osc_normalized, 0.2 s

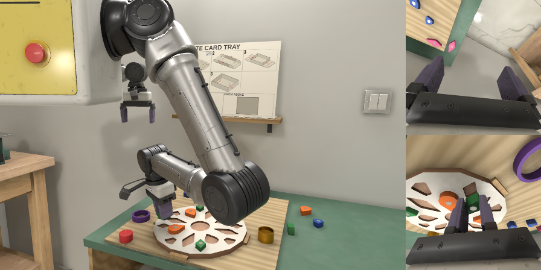R 197 -220 917, 11 -14 -99, 78 62 0, 22. L 442 -76 1166, 0 0 -100, 0 100 0, 94. Base. Camera -552 -378 1290, 98 6 -18, 6 -100 1

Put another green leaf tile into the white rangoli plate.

[-0.020, 0.003, -0.051, -0.001, -0.009, -0.016, 1.00, 0.000, 0.000, 0.000, 0.000, 0.000, 0.000, -1.00, 0.000, 0.000, 0.000]
